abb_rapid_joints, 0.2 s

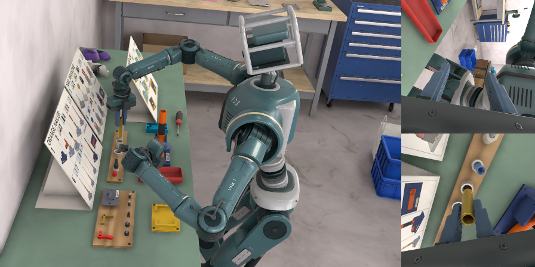R joints 100 29 -113 73 -76 76 -94, 561 -187 924, 0 -1 -100, -71 -70 0, 19. L joints 28 57 -21 111 -48 87 5, 336 173 1028, -32 -87 -37, -39 -23 89, 55. Torso joints 382. Base. Camera 168 1683 1961, 3 -87 -48, -99 -9 11
T_ROB_R: MoveAbsJ [100.3,29.0,-112.6,73.4,-76.2,76.3,-93.8], vmax, fine, tool0;
T_ROB_R: g_MoveTo 18.5;
T_ROB_L: MoveAbsJ [28.1,57.4,-21.4,111.1,-47.7,87.3,5.0], vmax, fine, tool0;
T_ROB_L: g_MoveTo 55.2;
Set_torso [382.1];
Set_base [0.0,0.0,0.0];

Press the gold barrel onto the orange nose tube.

T_ROB_R: MoveAbsJ [105.5,32.7,-111.1,80.1,-75.0,80.4,-91.2], vmax, fine, tool0;
T_ROB_R: g_MoveTo 0.0;
T_ROB_L: MoveAbsJ [28.1,57.4,-21.4,111.2,-47.7,87.3,5.0], vmax, fine, tool0;
Set_base [0.1,0.0,0.0];
